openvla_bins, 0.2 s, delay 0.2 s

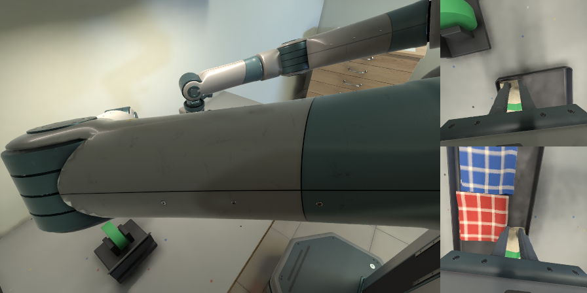R -76 3 836, 5 74 67, 75 42 -51, 25. L -236 130 707, 5 74 67, -74 -42 52, 25. Base. Camera 1378, -5 -74 -67

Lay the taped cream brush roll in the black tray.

129 119 121 128 128 128 50 127 122 119 128 129 129 56 128 128 128
